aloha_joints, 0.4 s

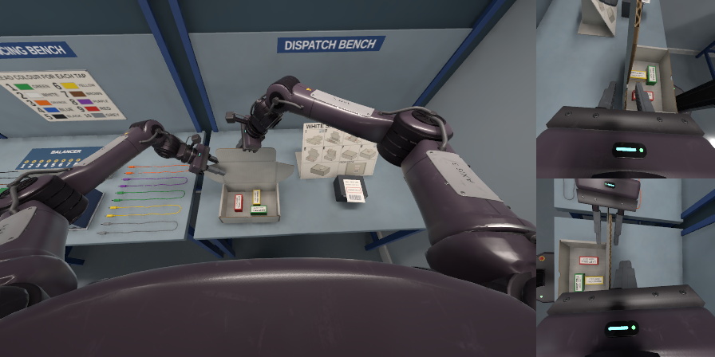R joints 78 16 -85 74 -57 -3 45, 579 90 287, 18 50 -85, 97 8 25, 0. L joints 58 43 -71 62 -65 31 14, 549 168 196, -2 -77 -64, -100 1 2, 34. Torso joints 945. Base. Camera 127 0 791, 53 -2 -85, -3 -100 0
[1.014, 0.749, -1.241, 1.081, -1.136, 0.541, 0.247, 0.31, 1.367, 0.278, -1.476, 1.300, -1.003, -0.053, 0.791, 0.00, 0.945, 0.000, 0.000, 0.000]

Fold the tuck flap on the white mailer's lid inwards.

[1.009, 0.753, -1.235, 1.095, -1.133, 0.534, 0.256, 0.31, 1.367, 0.282, -1.475, 1.302, -1.003, -0.052, 0.789, 0.00, 0.945, 0.000, 0.000, 0.000]
